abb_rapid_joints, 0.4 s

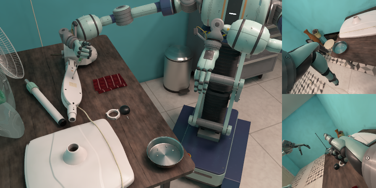R joints 49 68 -43 33 -23 104 151, 459 -552 228, -19 94 -29, 95 25 19, 0, tips 68 94 80, 22 39 60, 5 38 58, -12 34 51. L joints 92 14 -81 107 56 -99 87, 518 -42 252, 0 0 -100, -100 0 0, 96, tips 15 12 123, 21 -106 124, 4 -106 125, -13 -107 122. Torso joints 347. Camera 1496 97 982, -71 -29 -64, -38 93 0
T_ROB_R: MoveAbsJ [48.7,68.0,-42.6,33.2,-23.2,103.8,150.8], vmax, fine, tool0;
T_ROB_R: g_MoveTo 0.0;
T_ROB_R: Set_thumb [67.9,93.9,79.9];
T_ROB_R: Set_index [22.3,39.2,60.4];
T_ROB_R: Set_middle [4.9,37.6,57.7];
T_ROB_R: Set_ring [-11.9,34.3,51.0];
T_ROB_L: MoveAbsJ [92.0,14.4,-81.0,106.7,56.3,-98.5,86.9], vmax, fine, tool0;
T_ROB_L: g_MoveTo 96.0;
T_ROB_L: Set_thumb [15.1,12.0,123.1];
T_ROB_L: Set_index [21.1,-105.7,124.2];
T_ROB_L: Set_middle [4.0,-106.2,125.3];
T_ROB_L: Set_ring [-12.5,-106.9,121.6];
Set_torso [347.2];

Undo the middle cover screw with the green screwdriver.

T_ROB_R: MoveAbsJ [22.2,81.5,-37.4,58.7,10.6,71.2,141.8], vmax, fine, tool0;
T_ROB_R: Set_thumb [64.2,96.1,79.9];
T_ROB_R: Set_index [22.5,43.8,57.3];
T_ROB_R: Set_middle [5.0,43.3,52.8];
T_ROB_R: Set_ring [-12.6,39.0,46.7];
T_ROB_L: MoveAbsJ [92.1,14.5,-80.9,106.7,56.4,-98.4,86.9], vmax, fine, tool0;
